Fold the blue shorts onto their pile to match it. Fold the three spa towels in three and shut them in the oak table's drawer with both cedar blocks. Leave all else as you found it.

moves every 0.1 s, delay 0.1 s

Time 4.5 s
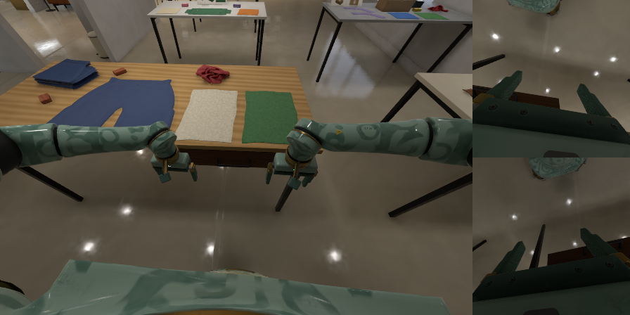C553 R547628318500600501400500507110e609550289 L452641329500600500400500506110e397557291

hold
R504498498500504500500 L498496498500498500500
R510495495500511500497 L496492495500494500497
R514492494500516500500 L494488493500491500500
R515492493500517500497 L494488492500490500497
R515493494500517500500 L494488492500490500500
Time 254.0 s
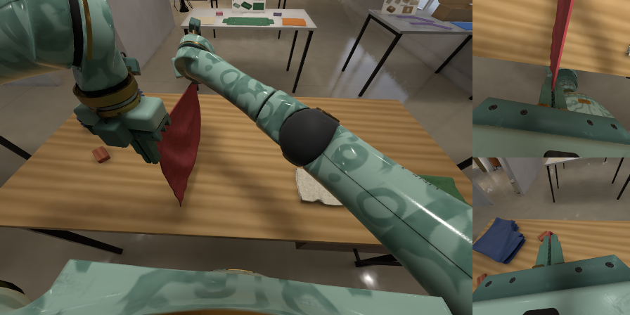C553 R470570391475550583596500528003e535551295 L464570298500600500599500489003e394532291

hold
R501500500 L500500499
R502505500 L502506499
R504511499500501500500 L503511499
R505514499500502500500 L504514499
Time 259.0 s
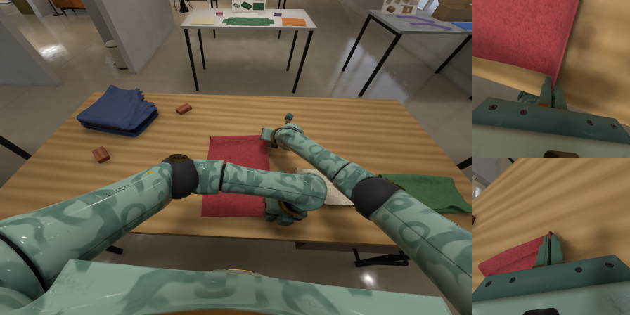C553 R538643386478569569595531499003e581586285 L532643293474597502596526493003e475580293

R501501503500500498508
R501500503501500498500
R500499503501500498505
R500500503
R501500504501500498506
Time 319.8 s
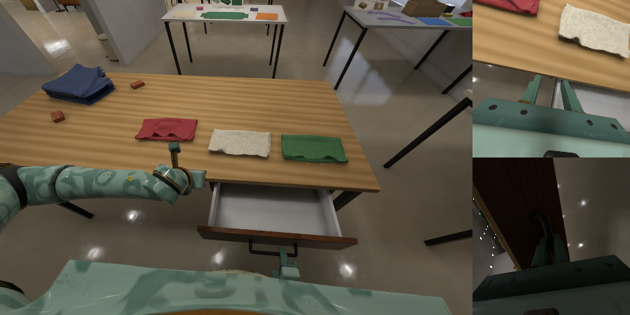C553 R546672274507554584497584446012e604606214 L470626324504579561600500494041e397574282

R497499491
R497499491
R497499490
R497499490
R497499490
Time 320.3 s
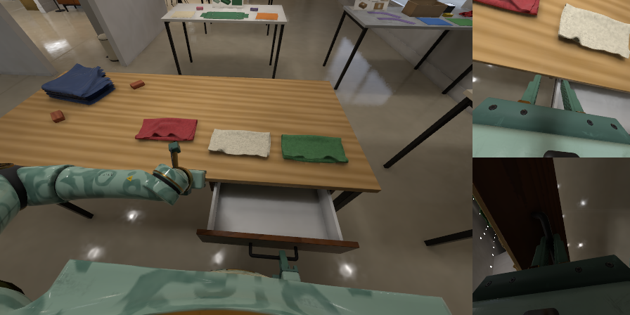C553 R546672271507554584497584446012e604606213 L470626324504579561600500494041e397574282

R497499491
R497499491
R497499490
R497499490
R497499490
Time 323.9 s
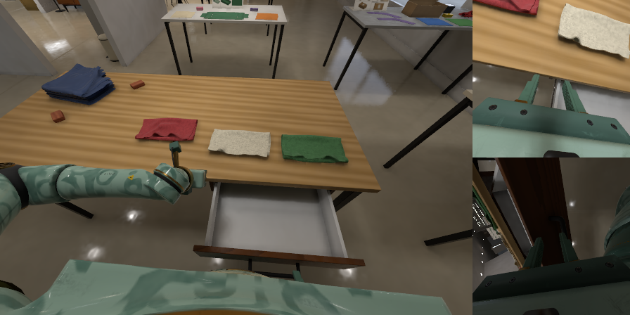C553 R552659254505565576494576435033e616596204 L470626325504579561600500494047e397574283

R511477515499500500503e515489509 L502501505498500500500
R510477520e513491512 L503501507497500500500
R510480524 L504501508
R509485529499500500500 L504501509497501500500
R506490533499500500504 L504501511496501501500
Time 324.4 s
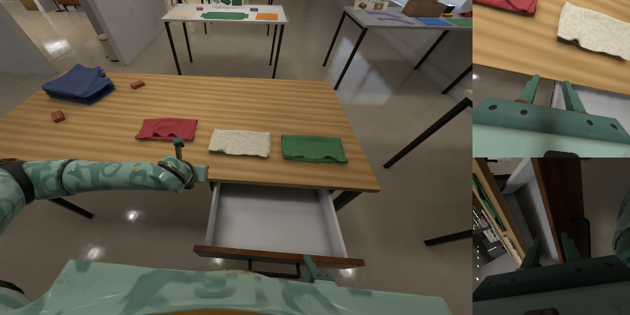C553 R558647263505568573494574433040e623590209 L472627328504581558600500494047e399573285

R505495536498500500500 L504501512496500501500
R505498538498500500500 L505501512496500500500
R504497537498500500500 L504501512496500500500
R502497535498499499500e499504524 L504501511496501500500
R499496532497494496500 L505501510497501500500
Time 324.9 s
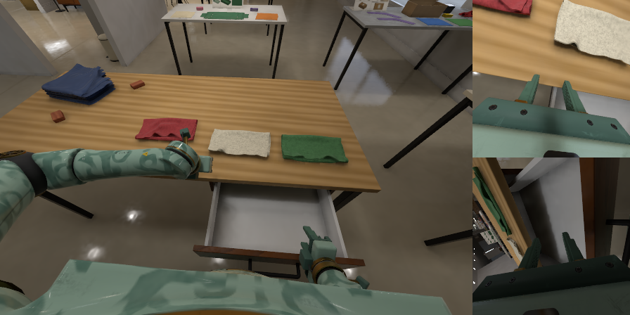C553 R560644284505570571494571430044e624592222 L474628335503586551600500493047e403571290

R497494528496489492503 L504501511497500500500
R496493525495487490500 L504500510497500500500
R495493523495486489500 L504500509497500500500
R495493522495486489500 L503501509497500501500
R495493522495486490500 L504501509497501501500
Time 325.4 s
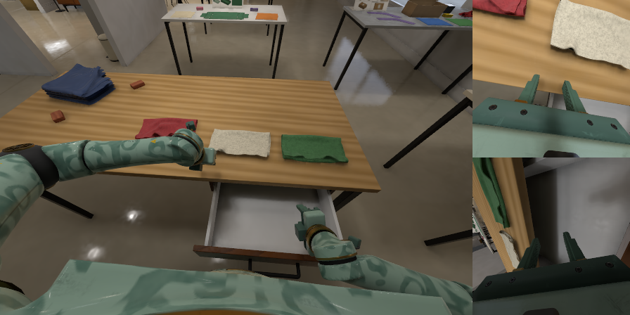C553 R558641298503575566520564426047e623592235 L476628341503589546600500493047e407570293

R495493522495486490500 L504501509497501500500
R494493522495486489500 L504501509497500500500
R495493522495487489500 L503501508497500500500
R495493522495487490500 L503500509498500500500
R494493523495487490500 L504500509498500500500
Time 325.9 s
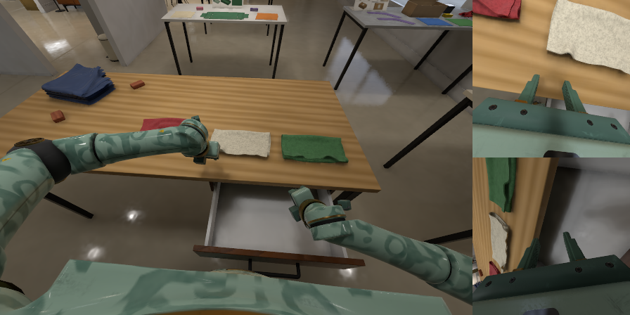C553 R556638309503580560548551429047e620592246 L478629345503591541600500492047e410570295

R493494524496486490500 L504500510497500500500
R491495525495486492500 L503501510497500500500
R488496526494487494500 L504501510497501500500
R486496527493487495500 L504501509497501500500
R486497527493487495500 L504500510497500501500
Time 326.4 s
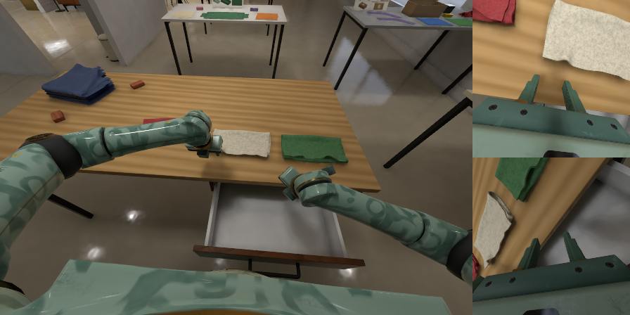C553 R550635324502586551573534441047e612589263 L480630351503593536600500491047e416569298

R486497528494486495500 L504500510497500501500
R486497528494486495500 L504501510496500500500
R485496528494487495500 L504501510496500500500
R485496528494487495500 L504501510497500500500
R486497528494487495500 L504501510497501500500
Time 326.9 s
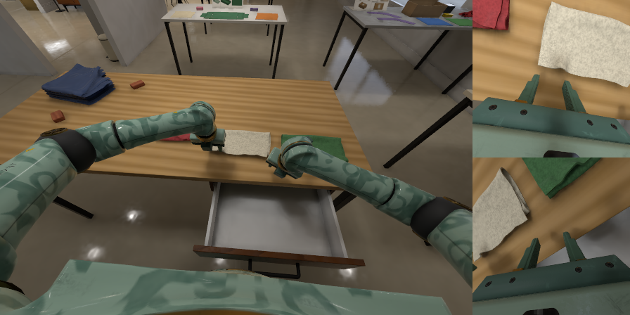C553 R542634339499592540589519458047e601584278 L482631357503596529600500491047e422568301

R486497528493486495500 L504500511497501501500
R486496528493486495500 L504500511497500501500
R486496528494487495500 L504501510497500500500
R486496528494487495500 L504501510497500500500
R487497526495487495500 L504501509497500500500
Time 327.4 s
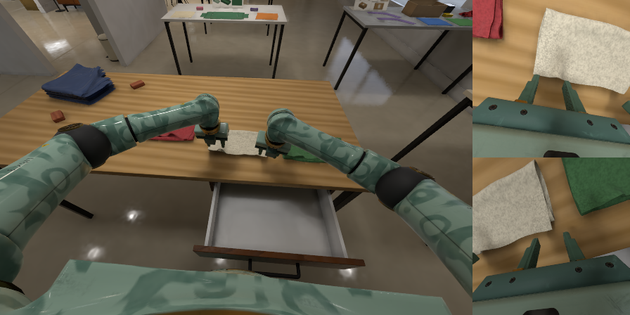C553 R535632353500596529597507478047e589578288 L484631362502597523600500490047e428568303

R492497516497492497500 L503500506
hold
hold
R501500499
hold
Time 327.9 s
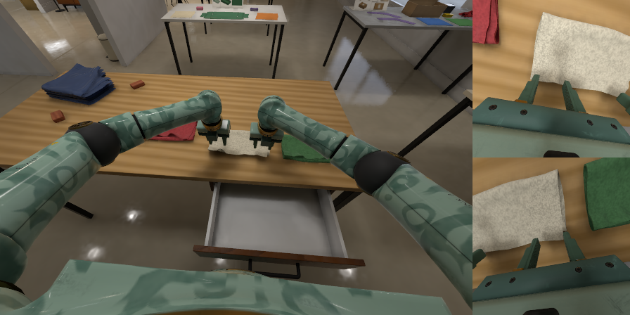C553 R532631360501597523599501490047e579574293 L485631365502598521600500490047e432567305

hold
R499505505499500499500 L499505504499500500500
R498510511498500499500 L499510509498500501500
R497512513497499499500 L498513512498500501500
R498511512497499499500 L499512510498500500500
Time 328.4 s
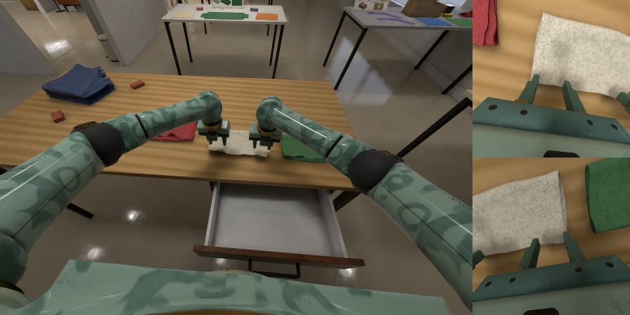C553 R531634363502598522599500490047e575574294 L485634367502598519600500490047e435568305

R499509508499500500500 L499510506
R500508504 L499509504
R500508502 L500508502
R499508501 L500508501
R500508500 L500507500
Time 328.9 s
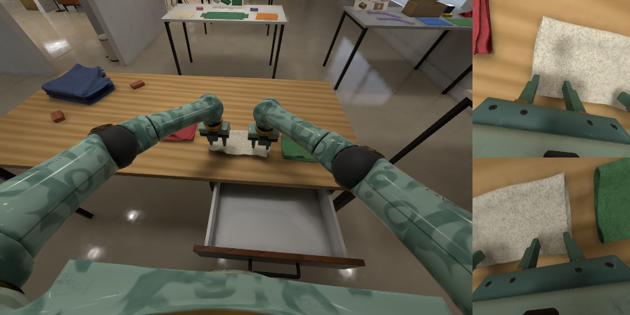C553 R531639366502598519600500490047e566573295 L484639371502599517600500490047e441569305

R500507500 L500507500
hold
R500501500500500500497
hold
hold
